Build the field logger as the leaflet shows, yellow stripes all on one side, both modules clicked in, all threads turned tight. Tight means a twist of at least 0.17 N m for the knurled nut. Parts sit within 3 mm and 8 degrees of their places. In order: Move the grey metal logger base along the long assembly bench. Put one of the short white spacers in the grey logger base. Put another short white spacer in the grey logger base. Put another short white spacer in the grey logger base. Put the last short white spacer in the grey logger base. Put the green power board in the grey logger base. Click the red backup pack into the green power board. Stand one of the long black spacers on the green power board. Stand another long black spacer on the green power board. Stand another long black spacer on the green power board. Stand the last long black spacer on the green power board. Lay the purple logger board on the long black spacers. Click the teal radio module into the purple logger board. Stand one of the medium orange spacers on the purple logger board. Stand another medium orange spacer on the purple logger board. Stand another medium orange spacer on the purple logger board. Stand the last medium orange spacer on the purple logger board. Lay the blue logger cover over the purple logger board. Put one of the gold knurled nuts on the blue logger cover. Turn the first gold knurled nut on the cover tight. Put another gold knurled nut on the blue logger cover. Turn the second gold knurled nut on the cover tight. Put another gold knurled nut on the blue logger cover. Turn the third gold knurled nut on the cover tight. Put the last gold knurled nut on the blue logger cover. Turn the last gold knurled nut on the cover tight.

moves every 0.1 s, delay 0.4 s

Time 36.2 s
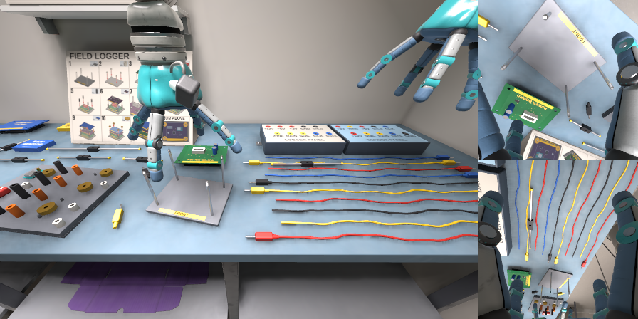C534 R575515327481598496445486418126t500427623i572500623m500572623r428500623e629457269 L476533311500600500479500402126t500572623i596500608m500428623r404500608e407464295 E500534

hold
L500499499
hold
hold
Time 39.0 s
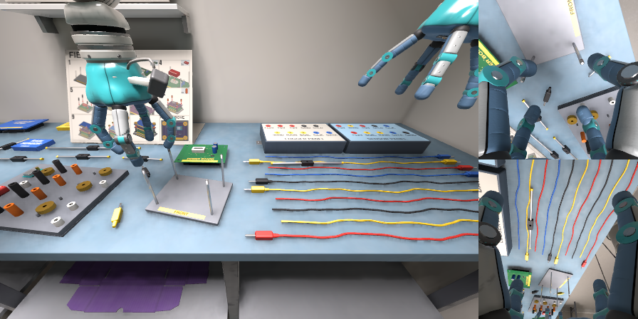C534 R575514327481598496445486418126t500427623i572500623m500572623r428500623e629457269 L457532313500600500527500404069t500546623i536500623m500464623r462500624e392461289 E500534

L482498502500487500500t500487500i494500500m500506500r506500500
L482498501501487500500t500487500m500504500r504500500
L482499501501487501500t500492497i485500494m500516494r514500494
L482499501500487501500t500497499i498500499m500502499r502500499
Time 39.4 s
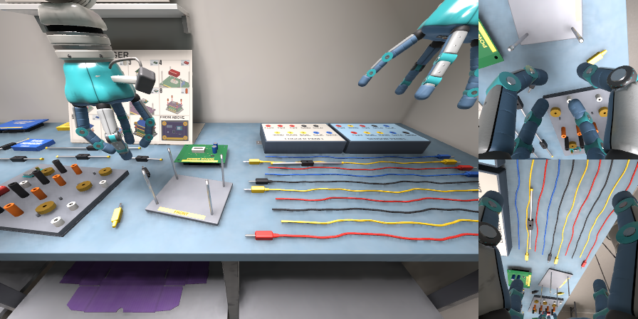C534 R575514327481598496445486418126t500427623i572500623m500572623r428500623e629457269 L449532314500600500546500411042t500532623i522500624m500477624r476500624e386461285 E500534

L482499501500487500500t500498500i501500500m500499500
L483499502500487500500r495500502
L483499502500487500500
L483500501500486500500
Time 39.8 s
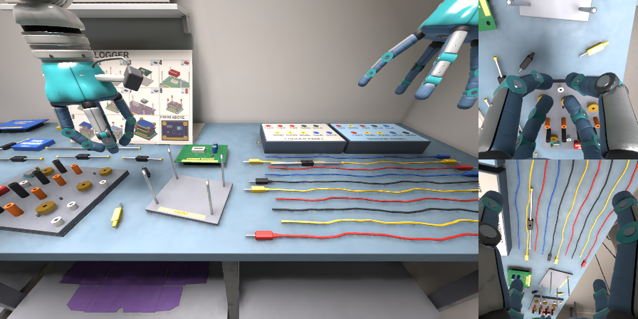C534 R575514327481598496445486418126t500427623i572500623m500572623r428500623e629457269 L441532315500600500563501422019t500519622i514500622m500486622r486500622e381460281 E500534

L483502501500485500500e492497492
L486504501500486500500
L489505501500489500500
L491509500500493500500
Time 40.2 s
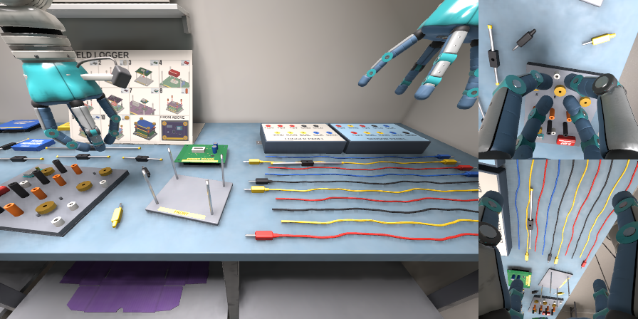C534 R575514327481598496445486418126t500427623i572500623m500572623r428500623e629457269 L433532317500600500577500437022t500518623i517500623m500483623r483500623e377460277 E500534

L492512500
L494514499
L497515499
L499516499
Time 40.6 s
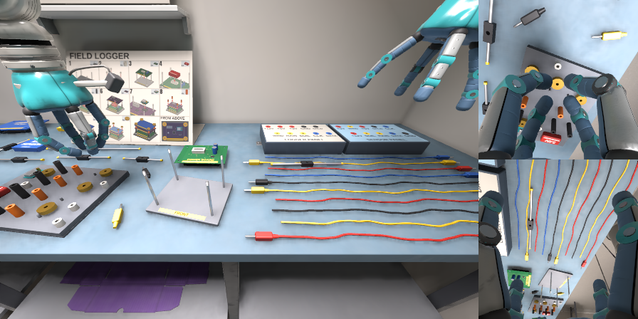C534 R575515327481598496445486418126t500427623i572500623m500572623r428500623e629457269 L427536317500600500588500452022t500518623i517500623m500482623r483500623e374460274 E500534

L500515499
L500509499
hold
hold
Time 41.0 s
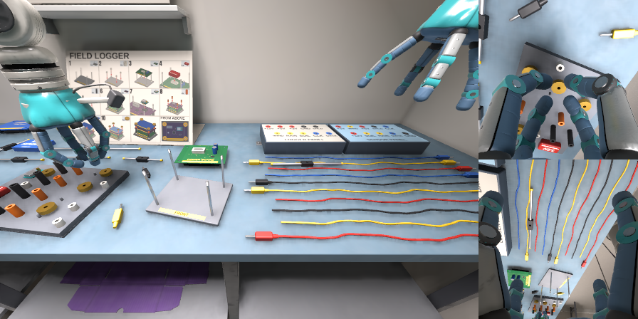C534 R575515327481598496445486418126t500427623i572500623m500572623r428500623e629457269 L425543317500600500589500454022t500518623i518500623m500482623r483500623e373464274 E500534

hold
hold
hold
L500497500
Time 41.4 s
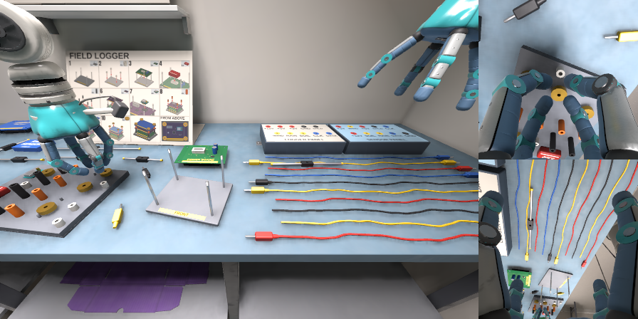C534 R575515327481598496445486418126t500427623i572500623m500572623r428500623e629457269 L425546317500600500589500453022t500518623i518500623m500482623r483500623e373466275 E500534

hold
hold
hold
L500507498500503500500
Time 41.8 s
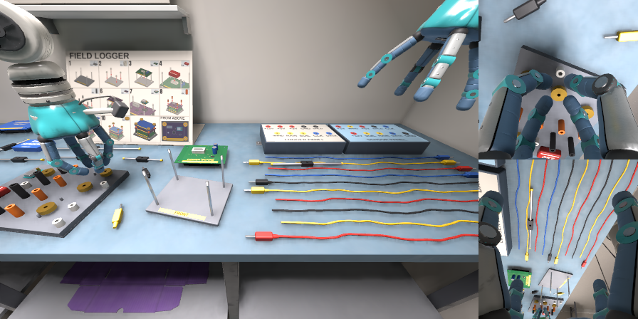C534 R575515327481598496445486418126t500427623i572500623m500572623r428500623e629457269 L425546317500600500588500453022t500518623i518500623m500482623r483500623e373466275 E500534

L500516497500505500500
L500519497500504500500
L500518499
L500514499
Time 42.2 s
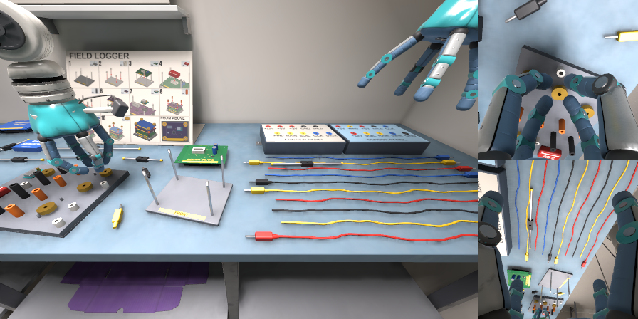C534 R575515327481598496445486418126t500427623i572500623m500572623r428500623e629457269 L425546318500600500588500453022t500518623i518500623m500482623r483500623e373466275 E500534

L500510499
L500505499
hold
hold
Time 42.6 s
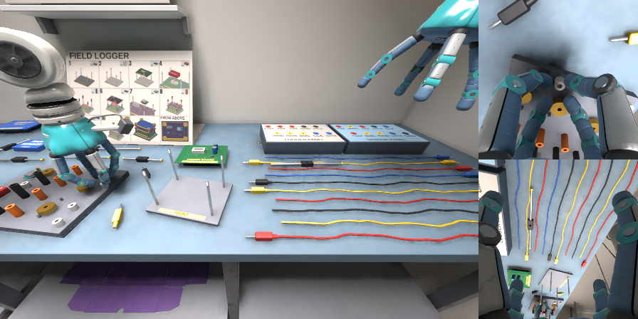C534 R575515327481598496445486418126t500427623i572500623m500572623r428500623e629457269 L425555317500600500586500449022t500518623i518500623m500482623r483500623e374470276 E500534

Lt500496500i496500500m500504500r504500500
Lt500495500i495500500
Lt500495500m500505500r505500500
Lt500495500i495500500m500505500r505500500
Lt500495500i495500500m500505500r505500500
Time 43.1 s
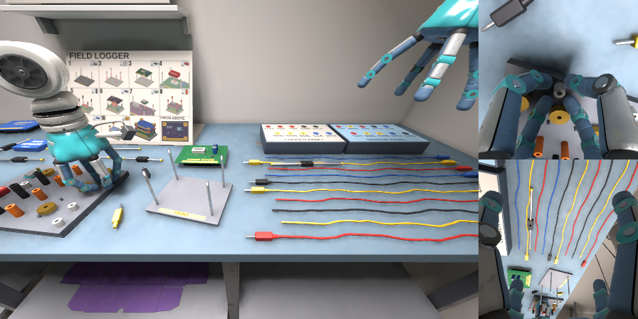C534 R575515327481598496445486418126t500427623i572500623m500572623r428500623e629457269 L425557317500600500586500449022t500518623i518500623m500482623r483500623e375472276 E500534

Lt500495500i495500500m500505500r505500500
Lt500498500i495500500m500501500r505500500
Lt500497498i495500497m500505497r505500497
Lt500493496i490500494m500510494r510500494
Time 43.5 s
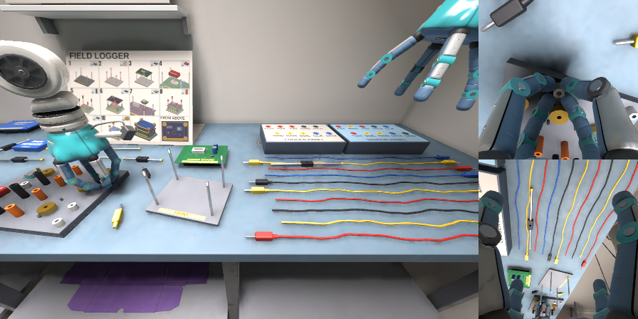C534 R575515327481598496445486418126t500427623i572500623m500572623r428500623e629457269 L425557317500600500586500449012t500512623i513500623m500487623r487500623e375472276 E500534

Lt500490494i486500491m500515492r514500491
Li487500492m500513493r513500492
Lt500491495
hold
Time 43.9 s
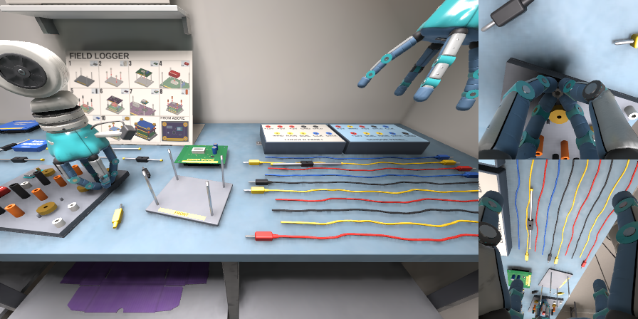C534 R575515327481598496445486418126t500427623i572500623m500572623r428500623e629457269 L425557317500600500586500449009t500510624i511500624m500488624r489500624e375472276 E500534

hold
L501487499
L501474499
L500461500
L501454500e495474494
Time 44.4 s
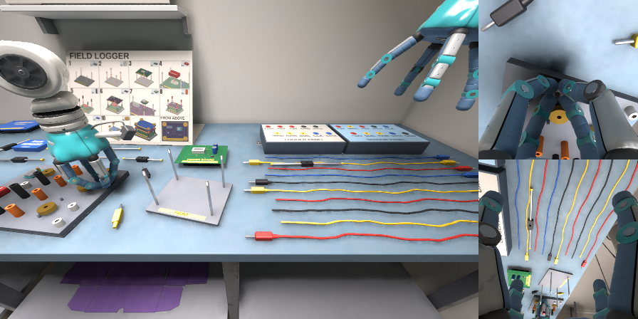C534 R575515327481598496445486418126t500427623i572500623m500572623r428500623e629457269 L425557317500600500586500449006t500509623i510500623m500489623r490500623e375472276 E500534

L510453500e502474500
L522458500500501500500
L536472499500502500500
L546485500500503500500
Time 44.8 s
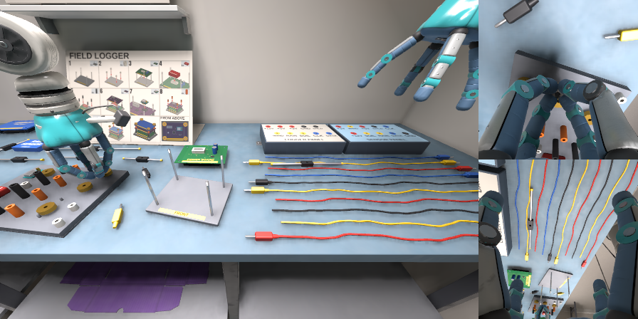C534 R575515327481598496445486418126t500427623i572500623m500572623r428500623e629457269 L425547317500600500586500449006t500509623i510500623m500489623r490500623e373467274 E500534

L550494500500503500500
L551497500500503500500
L552499499500503500500
L551499499501503500500e542502523
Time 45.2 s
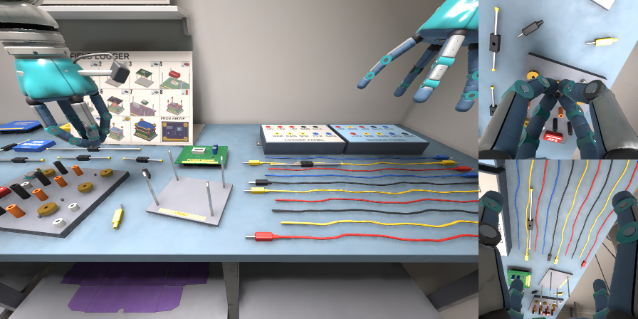C534 R575515327481598496445486418126t500427623i572500623m500572623r428500623e629457269 L435530317500600500585500448006t500509623i510500623m500489623r490500623e377459277 E500534

L551499499501503500500
L551499499
L550498499500502500500
L547499499500503500500
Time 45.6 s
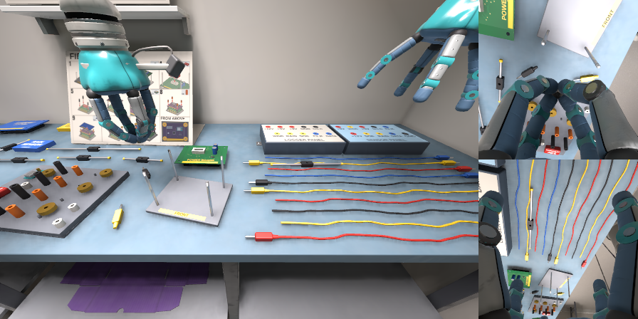C534 R575515327481598496445486418126t500427623i572500623m500572623r428500623e629457269 L457529317500600500582500443006t500509623i510500623m500489623r490500623e393461289 E500534

L535503499
L522507499501501499500
L510505499501501499500
hold
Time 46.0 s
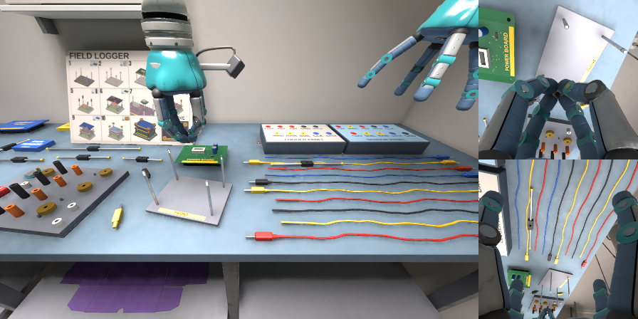C534 R575515327481598496445486418126t500427623i572500623m500572623r428500623e629457269 L480529317499600500580500441006t500509623i510500623m500489623r490500623e412462297 E500534

hold
L501504499
L501510499
L501512498
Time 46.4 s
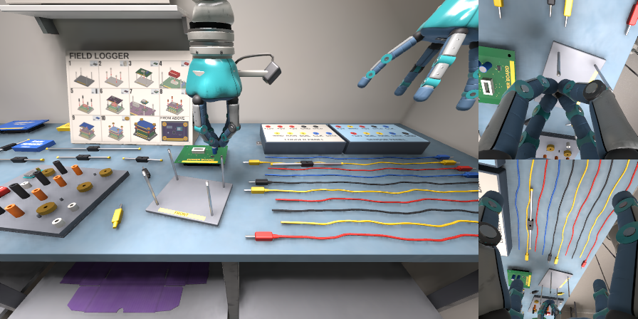C534 R575515327481598496445486418126t500427623i572500623m500572623r428500623e629457269 L491531317500600500579500439006t500509623i510500623m500489623r490500623e422464298 E500534

L501510498
L501508499
L500507499
L500504499
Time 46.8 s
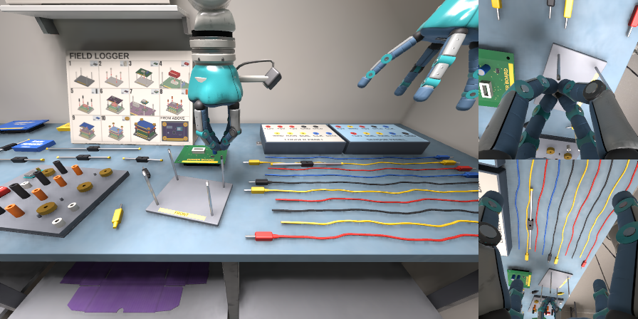C534 R575515327481598496445486418126t500427623i572500623m500572623r428500623e629457269 L491534317500600500579500439006t500509623i510500623m500489623r490500623e423465299 E500534

hold
hold
L500507499
L500516499
